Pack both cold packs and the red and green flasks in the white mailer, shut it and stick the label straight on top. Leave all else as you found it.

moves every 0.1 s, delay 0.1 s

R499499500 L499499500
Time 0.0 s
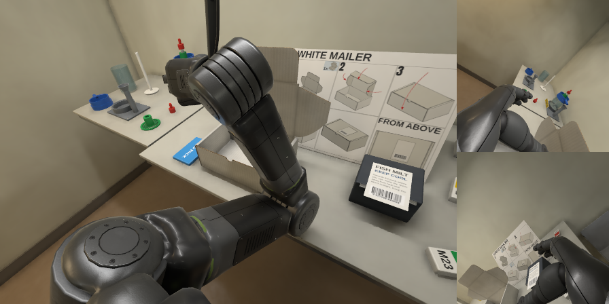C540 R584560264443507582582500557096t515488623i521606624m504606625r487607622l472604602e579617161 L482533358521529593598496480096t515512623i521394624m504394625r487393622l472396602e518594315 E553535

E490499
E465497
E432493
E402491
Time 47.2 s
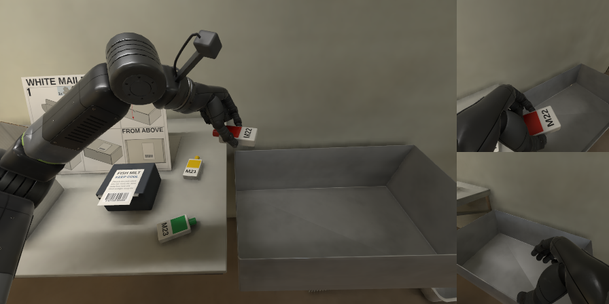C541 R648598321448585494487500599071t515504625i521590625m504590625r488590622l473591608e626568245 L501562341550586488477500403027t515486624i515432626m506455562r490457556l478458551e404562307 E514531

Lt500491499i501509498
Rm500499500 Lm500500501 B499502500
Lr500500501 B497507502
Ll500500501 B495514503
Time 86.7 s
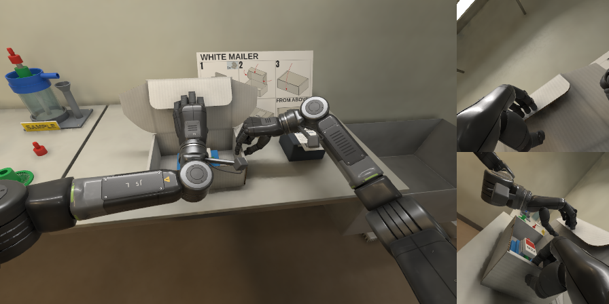C541 R510598365453588500412453498000t514536623i517555625m506545563r490543556l478542550e584587301 L480571373486534593505594466041t515480624i521425625m504423623r487426621l473424609e415569290 E492531

R500500498 L497477457i500499500m500503502e485489496
R500497498t511525489i504476488 L490480455e482491493
R499496498t504509497i501491497 L482484456i500502500e476494489
R500493499t500499500i500501500 L480487459e476495487
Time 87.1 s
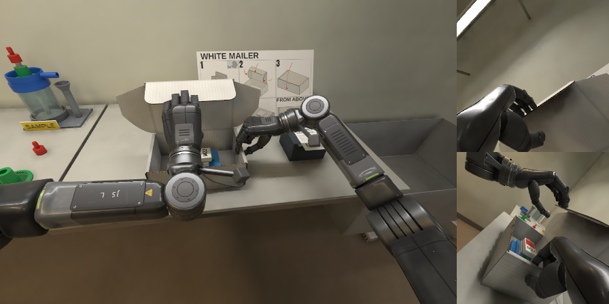C541 R511597364454589500411454498000t514535623i517555625m506545563r490543556l478542550e584587301 L477563355487534593505594466041t515481624i521424625m504426625r487426621l473423609e407565286 E492531

R502480499 L486492473
R506466500t501499500i500502500 L494495488
R515463501i500502500
R522466503t501495500i499507500m500500502r500499502l500499501
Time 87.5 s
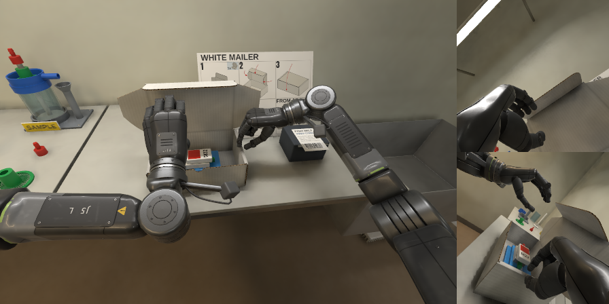C541 R512588365453588500412453499002t514534624i517557625m506545563r490543556l478542550e585584302 L474561349486534593505594466040t515481624i521425625m504426625r487425621l473423609e403565285 E492531

R517478502t501490501i499512500m500497504r500500504l500499503
Rt501486501i499515500m500499507r500499504l501498506
R500499498t501490500i499511500m500500504r500498506
Rt500495500i499506500m500501506r500498505l500500502
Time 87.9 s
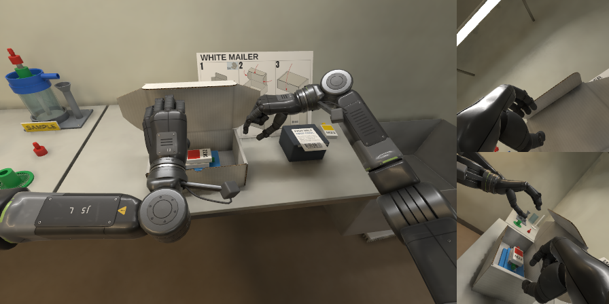C541 R518581366453588500412453499022t515521624i516572625m506543569r490542561l479539556e586579303 L474561349486534593505594466040t515481624i521425625m504426625r487425621l473423609e403564284 E492531

Rm500500505r500500503l500500502 L499499499
Rr500500502
Rr500500502
Rl500500502 L500500499
hold
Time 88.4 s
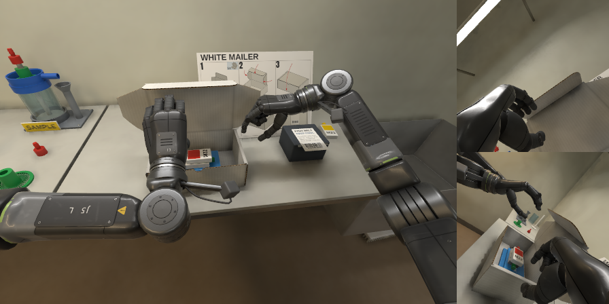C541 R518581366453588500412453499024t515520624i515574625m506543574r490541565l478539558e586579303 L474561349486534593505594466040t515481624i521425625m504426625r487425621l473423609e403565284 E492531

hold
L499499499
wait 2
Rt500499500i500502500m500500501
Rt500492502i501510502m499501512r500500503l501499501
Rt500481501i502517501m498510532r499501526l502496513
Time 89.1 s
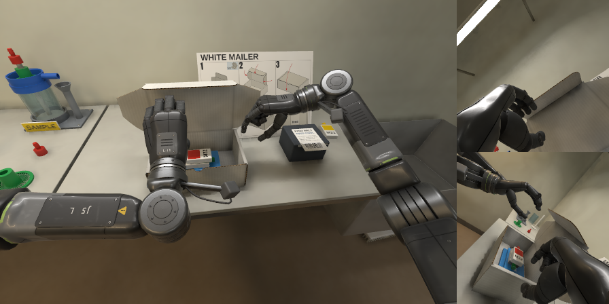C541 R518581366453588500412453499025t515519624i515575626m506543575r490541566l478539559e586579303 L474562349486534593505594466040t515481624i521425625m504426625r487425621l473423609e403565284 E492531

Rt500474499i504523499m498538547r496526551l499509538
Rt500476497i503518498m498559537r497554551l493541547
Ri504513498m499552518r498563528l491563530
Ri503508498m500526502r501536506l494550508
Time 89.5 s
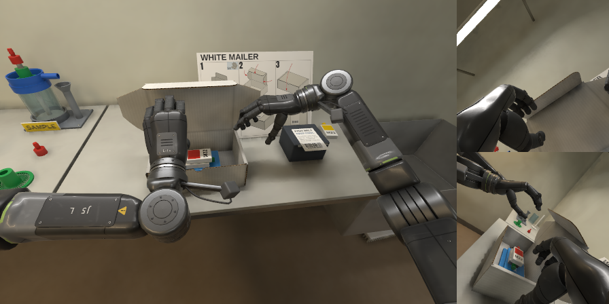C541 R518581366453588500412453499095t515489623i519602625m504596626r487588624l473574610e586579303 L474562349486534593505594466040t515481624i521425625m504426625r487425621l473423609e403565284 E492531

Ri502504499m500510500r501517498l499528493
Rr500508499l501511494
R506495501496504501500t500505501i500496501m500498500r500501499l501503498 L487499500496502496500t500497500l500501500
R518488504488511503500t501509503i500491503m500495500 L465498501488507488500t501493499i500503500m500502500e459495472
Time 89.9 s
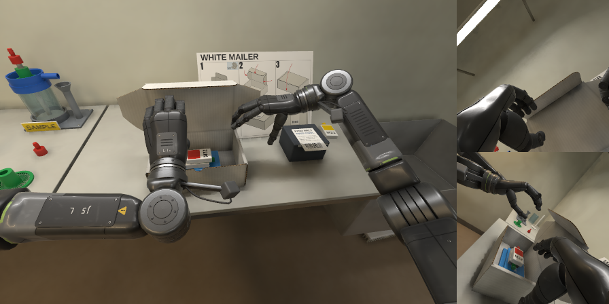C541 R518581366453588499412453499096t515488623i521606624m504606626r488605622l473600605e586579303 L473562349487535593506594466040t515481624i521425625m504426625r487425621l473423609e403565284 E492531

R527482506482517505500t500506501i500494501m500499500r500499500l499498501 L447497500483510482500t500499500i499500500m500501500r500501500e442490454
R529480506480519506500t500505500i500495500m500496500r500497500 L442496499482511479500t500493499i500504500m500502500l500501500e439486443
R530480506480519506500t500503500i500493499m500491500r500491500l499496502 L442497500481512479500t500502500i500501500r500502500e447485438
R531482506480518505500t500504500i500494499m500489500r500489500e519491492 L442498502481512479500t500497500i500502500l500501500e456485437
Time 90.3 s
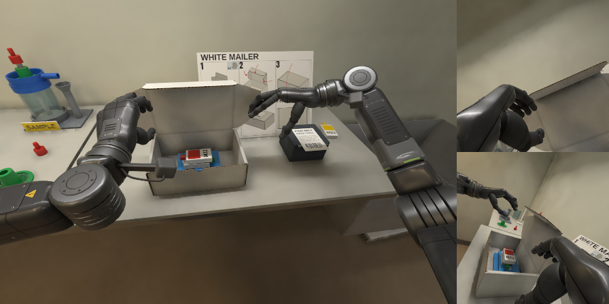C541 R531573369444582488421451537085t515497624i521595626m504598625r488599622l473595607e595577300 L451562349515559579523576439032t515475624i521429625m504428625r487427621l473425609e378559261 E492531

R528482507481518505500t500508500i500492499m500488500r500489500l500495502 L444498502481511480500t500502500m500501500r500502500l500501500
R522484509482517505500t500510500i500496500m500495500r500496500l500495502 L448498502482511481500t500497500i500502500l500502500
R517487510483516505500t500511500i500496500m500495500r500496500l500495501 L453498504483510482500t500501500i500499500r500502500l500502500e485481462
R509491509487512504500t500504500i500495500m500495500r500495500l500495500 L465498508487509484500t500494499i500503499m500501499e494480481
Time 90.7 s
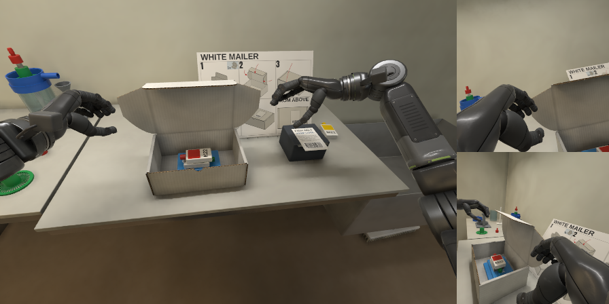C541 R540566373435574482437461567066t515507625i521588626m504588626r488589622l472589609e600573298 L430562350544569558530550418031t515475624i521430625m504429625r487429621l473426609e367553240 E492531

R503494509490509503500t500503500i500496500 L475498512488507486500t500501500i500501500m500501500
R500496509492508502500t500503500i500496500m500495500r500495500l500496500 L480499515488506488500t500495499i500503500m500501500r500501500l500501500
R498496510491508502500i500495500m500495500r500495500l500496500 L486499522488507487500t500503501i500498501m500499501e506501518
R495497511491509502500t500503500r500495500 L491499529488508486500t500495500i500502500m500501500e511512531
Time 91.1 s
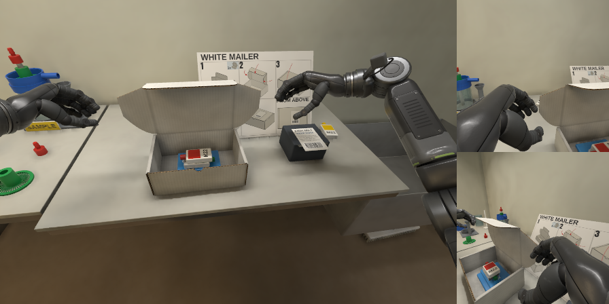C541 R541564377430568481448469580056t515511625i521583626m504582626r488583622l472583609e600572299 L421562356562567541529529409027t515472623i521431625m504430625r487430621l473427609e368549242 E492531

R493497513490509503500t500504500i500495500m500495500r500495500l500495500 L495501533487508486500t500502501i500501500m500502500r500501500l500502500e517517542
R492497514490510503500i500495500m500495500r500495500 L498500536487508486500t500498500i500503500m500502500
R492497513491510503500t500504500 L501500537487508486500t500503500i500500501
R491497513491509503500t500504500i500495500m500495500r500495500l500495500 L502499532489507487500i500499500
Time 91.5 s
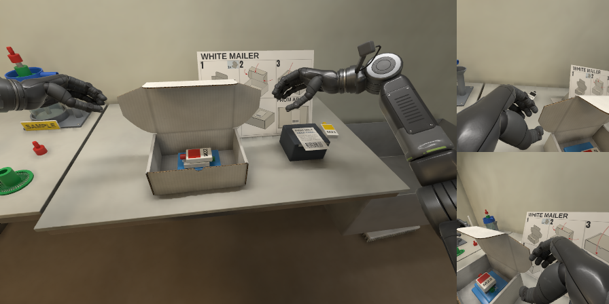C541 R537563383424563481461479590046t515515625i521576626m504576626r488577622l472578609e597570300 L420562370579558520521506402025t515472624i521433626m504431625r487431621l473429609e377554260 E492531

R490496516488511503500t500504500i500495500r500496500l500496500 L502499518493504492500i500499500
R488497519487513503500t500505500i500495500m500494500r500495500l500495500
R487496518486513504500t500505500i500495500m500495500r500495500l500496500
R489496516488512504500t500505500
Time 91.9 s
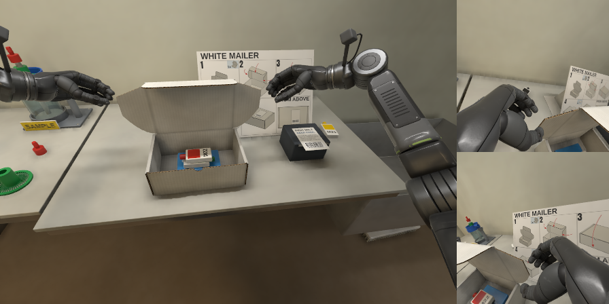C541 R532562390418555484477496597035t515520625i521570626m504570626r488571622l472573609e592567303 L421562375584553513517498401028t515474624i521432625m504431625r487431621l473429609e382554267 E492531

R494498510493507502500t500505500
R498500503t500508498i500495499m500498499
Rt500502500i500499500m500500499
Ri500501500
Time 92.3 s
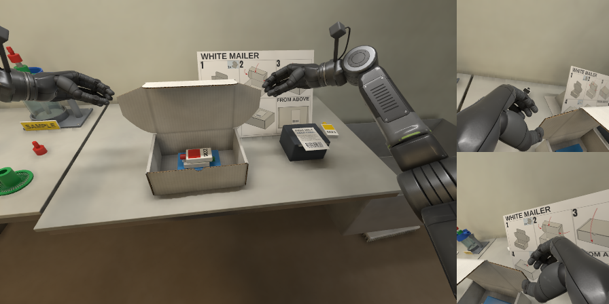C541 R530562393417553485483502599024t515527624i521566625m504567625r488569622l472571609e590565305 L421562375584553514517498401028t515474624i521431625m504431625r487431621l473429609e382554267 E492531

Rm500501500
Ri500501500
Rm500500501
L501499499
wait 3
R484498496t500502500m500499500r500497500l500497500 L516499501t500498501i500502500m500503500r500502500l500502500
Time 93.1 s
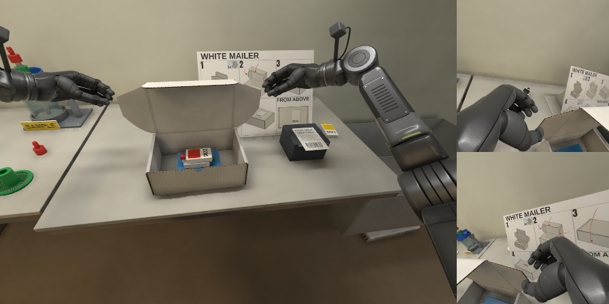C541 R530562393417553485483501599028t515525625i521568625m504568626r488569622l472571609e590565305 L421562375584553514517498402028t515474624i521431625m504431625r487431621l473429609e382554267 E492531

R469498494t500507498i500497499m500498499r500496500l500496500 L531498504t500497500i500503500m500501500r500504500l500504500
R464499493t500503500i500498500m500497500r500498500l500498500e491501504 L537498505t500499500m500502500r500501500l500502500
R469500494t500504499m500499500r500498500l500498500 L531499504t500497500r500502500l500502500
R482499495t501509498i500496499m500498499 L519499501t500491498i500505499m500503499
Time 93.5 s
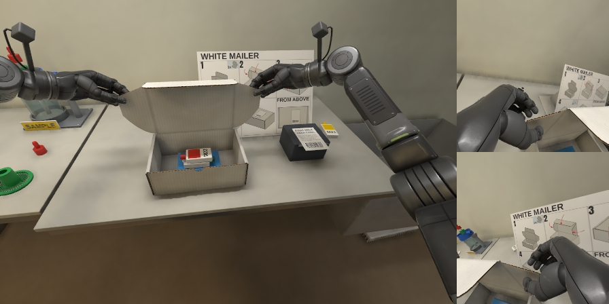C541 R517562391417553485483501599022t515529624i521566625m504566625r488566622l472568609e587566306 L434562377584553514517498401023t515472624i521434625m504433625r487433621l473432609e385554270 E492531

R493499497t500499500i501500500m500499500 L508498499t500499500i500502500m500501500
Rt500504499i500497499m500498499 Lt500493498i500505499m500503499
Rt499496502i500501501m500499501r500497500l501497500 Lt500502501i500501500m500501500r500502500l499502500
Rt500501501i500497500m500496500r500495500l501495500 Lt500499501i500504500m500504500r500504500l499505500
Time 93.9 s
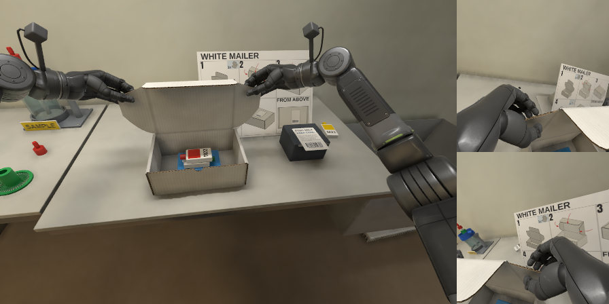C541 R515562391417553485484501599016t515533623i521564625m504564625r488564622l472567609e587566306 L436562377584553514517498402013t515466623i521439625m504436624r488435621l473433609e385554271 E492531

Rt500501501i500498501r500495500l500495500 Lt500500502r500504500l500506500
Rt500504500i500496500m500495500r500494500l500495500 L500499499t500497500i500504500m500504500r500504500l500506500
Rt500504500i500496500m500495500r500494500l500495500 Lt500495500i500504500m500504500r500504500l500506500
Rt500504500i500495500m500495500r500494500l500495500 Lt500494499i500504500m500504500r500504500l500506500
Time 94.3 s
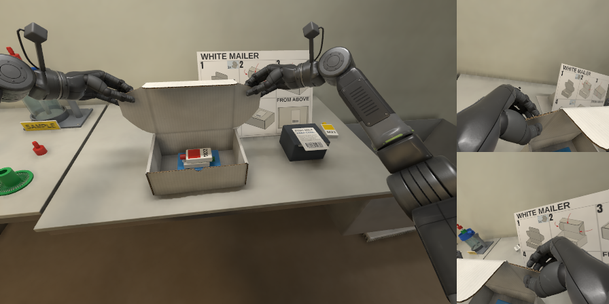C541 R515562391417553485484501599011t515534624i521561625m504560625r488558622l472561609e587566306 L436562377584553514517498402010t515466625i521442625m504440625r488440621l472440610e385554271 E492531

Rt500504500i500495500m500495500r500494500l500495500 Lt500496500i500504500m500504500r500505500l500506500
Rt500504500i500495500m500495500l500495500 Lt500496500i500505500m500504500r500505500
Rt500504500i500495500m500495500r500499499 Lt500501500i500505500m500504500r500505500
Rt500499500i500495500m500496500 Li500500499m500504501r500504500
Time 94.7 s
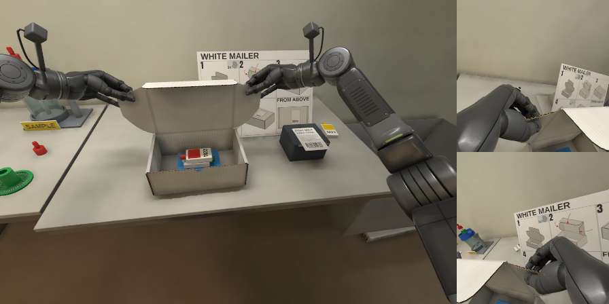C541 R515562391417553485483501599001t515538625i521555626m504553626r488553622l472554609e587566306 L436562377584553514517498402001t515462625i521447626m504445625r487446622l472446610e385554271 E492531

Rt500505498i500499499m500499499r500498499l500497500 Li500499499m500504500
Rt501513495i499496497m500498498r500499499 Lt500490497i500504498m500500499r500504500l500501499
Rt502521492i499494496m501497497r500498499 Lt501482494i499509498m500501498r500501500l500502499
Rt502521492i499492497m501495498r500498499 Lt502477491i499512496m500503497r500502499
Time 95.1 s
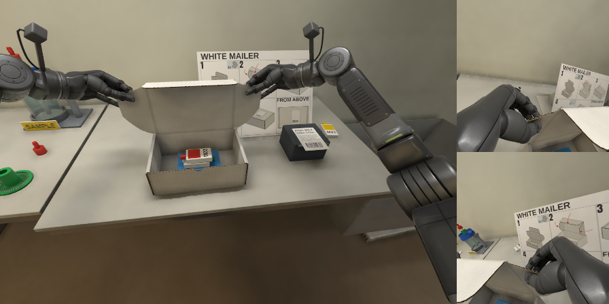C541 R515562391417553485483501599000t515540624i521553624m504553625r488553621l472551609e587566306 L436562377584553514517498402000t515461624i521447625m504446625r487448622l472448609e385554271 E492531

Rm501495498l501498499 Lt502480492r501504498
Rt502518493i500491497 Li499512495
Rm500494497
Rr501497499 Lr501503499
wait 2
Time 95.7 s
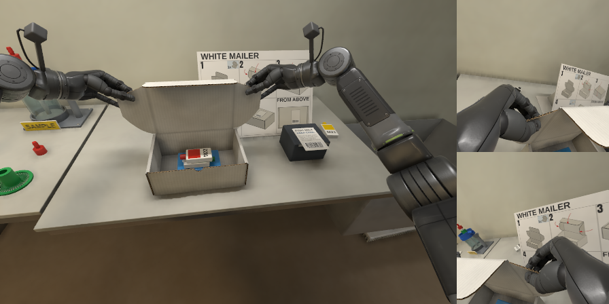C541 R515562391417553485483501599000t516540624i521553625m504553625r488552621l472551609e587567306 L436562377584553514517498402000t515460624i520448625m504447624r488448622l472448609e385554270 E492531

R501498496500508500500 L501499496500492500500e493491492
R501498493500516500500 L502499493500484501500
R501498489500520500500 L503499489501481501500i500512495m500502499
R500498490501520500500 L504499490501480500500
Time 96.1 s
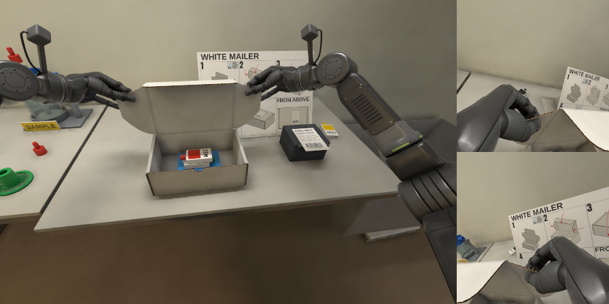C541 R515562389415553501502501600000t516540624i521553625m504553625r488552621l472551609e594568302 L436562376579554529535499406000t515460624i521448625m504447624r488448622l472448609e381548265 E492531

R500499491501520500500 L504500491500480500500
R499499491500520500500 L504500492500480500500
R498499491499520500500 L505499492500480500500
R497499491499520500500 L506499492500480499500
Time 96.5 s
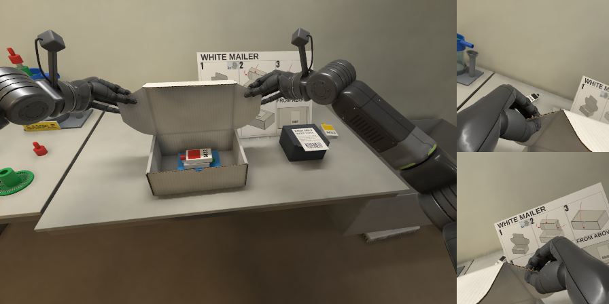C541 R515562387419554525530500596000t516539624i521552625m504552625r488552621l472552609e598568300 L437562374568554550559500420000t516460624i522448625m504447624r488448622l472447609e379542262 E492531

R496499491500520501500 L507499492500480499500t501481493i498512495m501502500r500504498
R496499490500520501500t501519492i499493497 L507499492500480499500
R495499490499520500500 L508499492500480500500
R495499490499520500500 L508499492500480500500
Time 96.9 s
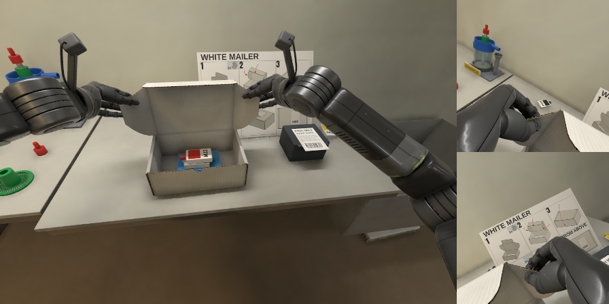C541 R514562384428553545552499585000t515539624i521552625m504552625r488552621l472552609e596570301 L439562371553553566577501437000t515461624i521448625m505447625r487448622l472447609e381543264 E492531

R493500489500520501500e479499511 L511500492500480499500e519494521
R490500487501520501500 L514500490501479499500e523493523
R489501485502520501500 L516501489502480500500e527499526
R487501484503519501500 L518502490503481500500e529511528
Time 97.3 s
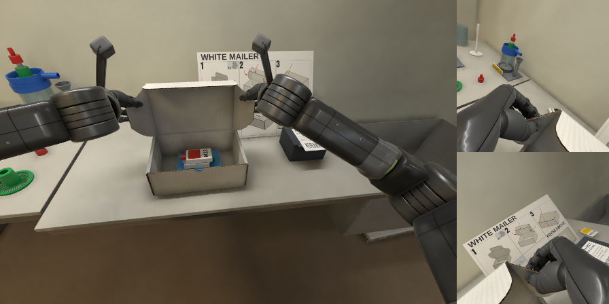C541 R511562380446551566577498564000t515540624i521553625m504553625r488552621l472551609e585570306 L443562368529551581594502465000t515460624i521447626m505447625r487448622l472448609e390541274 E492531

R482504481507516503500 L524505488508484500500e530522528
R478508478512512504500 L528508486513488501500i499514494r501505498e528533525
R484513476516506503500 L522513482516494502500e517537515
R493516476517501503500e501527492 L513516480517498502500t500483493m500501499r500501500e505537504
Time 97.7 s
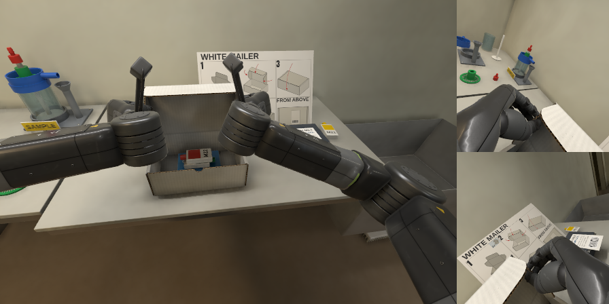C541 R506564372458537583588493548000t517541624i521556626m504554625r488550620l473550609e576574308 L450564362513537592598507484000t517459624i520444627m505446625r488452620l472448609e399552283 E492531

R498519477516499503500t499517493e506535486 L509519479517501502500e500537498
R498520479515498502500e506537484 L508520481515502503500e500536496
R498522480514498502500e505536483 L507522482513502503500e500535495
R499523483512498502500e505535481 L506523484512502502500t499484493r500501500e501536493
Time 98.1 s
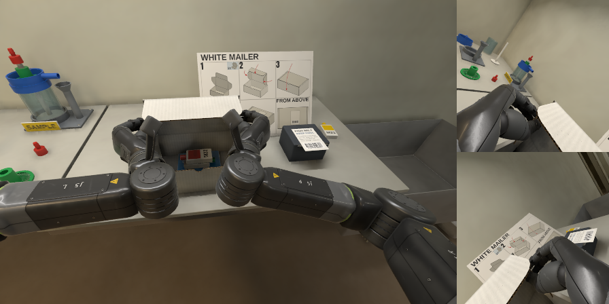C541 R507570364457514589588486545000t517541624i521557626m504554626r488550620l473550609e579588302 L452571355511514598598514487000t517459624i520443627m505446625r488451621l472448609e399567282 E492531

R500525485511498501500e504534479 L505525486511502502500e501540490
R500527487510498500500e504532478 L504526488510501502500e502544487
R500527489510498501500e503530478 L503527490510501502500e503546483
R500526491509499501500t499512496i499491497m500495497e502527478 L503526491509501503500t499488496i500514495m500501500r500501499e503544481
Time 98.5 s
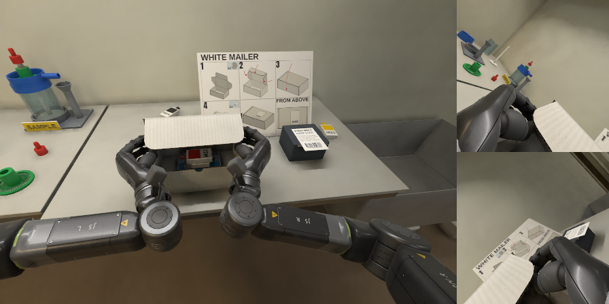C541 R509579358456497590589481542000t516541624i521557626m504554626r488550620l473550609e581602294 L453580349511497599598518489000t516459624i520444627m505446625r488452621l472448609e400584277 E492531

R499518495506499500500t500504499i500497499m500498499e501517486 L502518495505501502500t500496499i500505499r500501500e502528486
Rt500499500i500501500m500501500r500501500l500501500 L502508498t500501500i500499500m500499500r500499500l500499500
R497505500t500499500i500501500m500502500r500502500l498501500 L502504500499501501500t500501500i499499500m500498500r500498500l497499500
Rt500498500i500501500m500502500r500503500l497502500 Lt500502500i499499500m500498500r500497500l497498500
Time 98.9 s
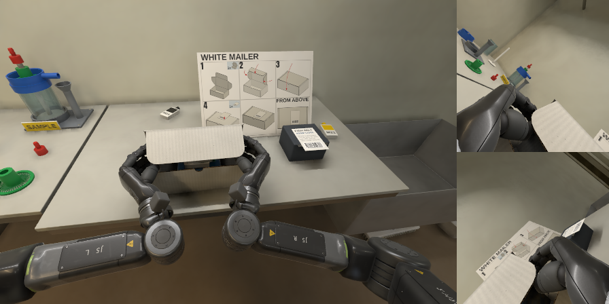C541 R509583357456491589589479541003t517540624i521560626m504555626r488550620l476551608e582606290 L453583347512491599597521490003t517461624i521441627m505445625r487451621l476447609e400591274 E492531

Rt500497500i500501500m500502500r500503500 Lt500503500i499499499m500497500r500497500l497498500
Rt500494500i500504499m500507500r500508501l496507501 Lt500506500i499495499m500495500r499492501l496493500
Rt499493500i500505498m500508499r500510501l495516501 Lt499507500i500494498m500493500r499487501l495488500
Rt499494500i499504498m500508499r499509501l495516501 Lt499506500i501495498r499489501l495489500
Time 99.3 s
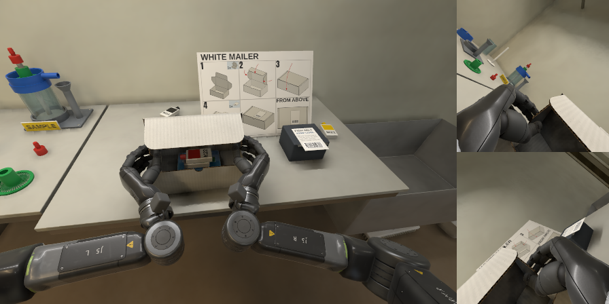C541 R508583357456492589588479542014t516535624i521565626m504562625r488558621l475558609e582606290 L454584347513492599597521489014t516466624i520435626m504439626r487442622l475439609e400591273 E492531

Rm500502500l496511500 Li501498498m500496500r501494500l496491500
Rt499498500l499503500 Li501500498l499498501
Ri500498500m500498500r500501500l501498500 Li500503500l500501501
Ri500497500 Lm500501500
